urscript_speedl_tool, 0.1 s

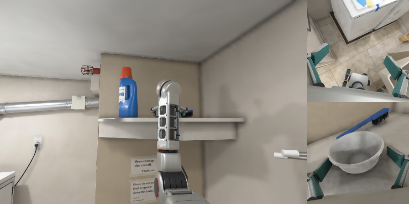R 86 -36 845, 10 31 95, 99 0 -10, 144. L -482 -1 -141, -47 84 27, 41 -7 91, 144. Camera 1517, 0 -12 99, 100 0 0

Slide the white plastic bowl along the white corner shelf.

speedl(in_tool([0.000, 0.000, 0.000, 0.00, 0.00, 0.00]), a=5) # right
rq_move(0) # right
speedl(in_tool([0.000, 0.000, 0.000, 0.00, 0.00, 0.00]), a=5) # left
rq_move(0) # left
